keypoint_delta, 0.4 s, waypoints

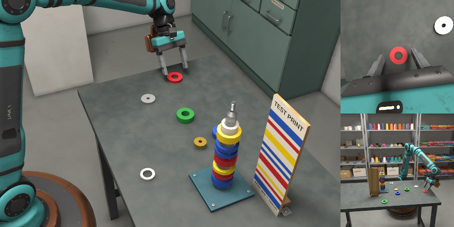R 22 766 1111, 23 89 -39, -86 0 -52, 73. Camera 812, 0 66 75, 100 -1 0

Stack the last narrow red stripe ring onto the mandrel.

R500529501
